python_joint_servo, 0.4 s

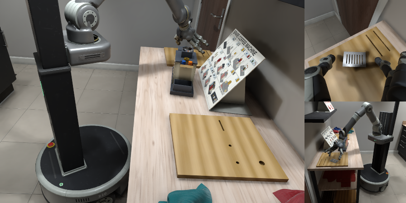R joints -15 41 -20 102 82 30 -21, 766 70 876, 56 26 -79, 44 -90 1, 120, tips 0 -73 176, 30 124 157, 0 71 178, -30 122 159. Torso joints 717. Base. Camera -188 -994 1329, 46 69 -55, 86 -51 8
arm.servo_j([-0.267, 0.718, -0.350, 1.784, 1.434, 0.520, -0.362])
arm.gripper.move(0.120)
arm.move_thumb(0.000, -0.073, 0.176)
arm.move_index(0.030, 0.124, 0.157)
arm.move_middle(0.000, 0.071, 0.178)
arm.move_ring(-0.030, 0.122, 0.159)
torso.move(0.717)
base.move(0.000, 0.000, 0.000)

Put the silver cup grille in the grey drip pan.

arm.servo_j([-0.259, 0.730, -0.341, 1.786, 1.466, 0.516, -0.396])
arm.gripper.move(0.103)
arm.move_thumb(0.000, -0.060, 0.176)
arm.move_middle(0.000, 0.062, 0.178)
arm.move_ring(-0.030, 0.125, 0.156)
